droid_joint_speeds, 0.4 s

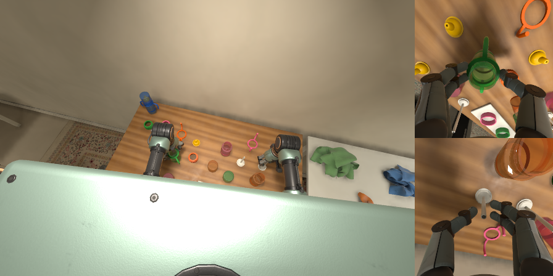R joints -5 5 92 5 -87 -103, 383 -264 80, -1 0 -100, -22 98 1, 22, tips 0 -20 145, 12 19 147, -12 18 147. L joints -8 -5 97 -7 -89 132, 369 217 92, -1 3 -100, 67 -74 -3, 53, tips 0 35 145, 12 -35 146, -12 -35 146. Torso joints 930. Base. Camera 112 7 874, 42 5 -91, 12 -99 0

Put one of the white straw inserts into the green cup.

[0.06, -0.02, -0.36, -0.02, 0.30, -0.03, 0.83, 0.000, 0.000, 0.000, 0.000, 0.000, 0.000, 0.000, 0.000, 0.000, 0.00, 0.00, 0.00, 0.00, 0.00, 0.00, 0.70, 0.000, 0.000, 0.000, 0.000, 0.000, 0.000, 0.000, 0.000, 0.000, 0.000, 0.000, 0.000, 0.000]
